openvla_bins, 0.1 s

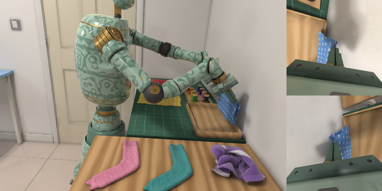R 431 22 977, 61 75 26, -79 56 25, 2. L 439 -43 1158, 61 75 26, 79 -56 -25, 2. Base. Camera 521, 4 -93 -36

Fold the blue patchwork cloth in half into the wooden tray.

129 130 129 128 128 128 0 128 130 128 128 128 128 0 128 128 128
